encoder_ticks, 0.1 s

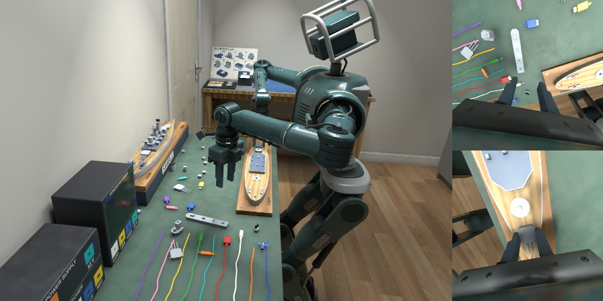R joints 96 43 -108 138 83 -78 6, 282 -133 58, -1 0 -100, 100 -1 -1, 31. L joints 122 79 -117 114 -83 92 1, 382 379 152, 1 0 -100, -54 -84 0, 42. Torso joints 388. Base. Camera 298 1252 655, 9 -90 -42, -99 -11 3
3142,2534,823,3617,2996,1162,2111,31,3441,2946,717,3347,1106,3090,2061,42,388,0,0,2048

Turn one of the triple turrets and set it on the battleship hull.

3141,2534,822,3616,2994,1163,2112,46,3441,2946,717,3347,1106,3090,2061,42,388,0,0,2048
